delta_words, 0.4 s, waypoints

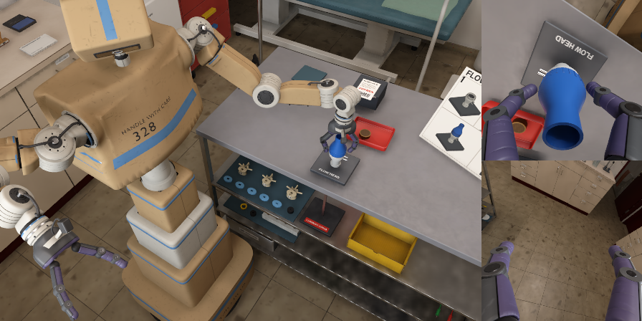R -336 791 360, 70 50 -51, -38 -34 -86, 126, tips 0 -74 146, 0 74 147. L 279 1141 1011, 0 100 0, -100 0 6, 67, tips 0 42 146, 0 -42 147. Base. Camera 2042, -5 76 65, 100 6 0

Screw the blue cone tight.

R tipaway 0 L right 0 ccw 51 open 1t500500500i500499500
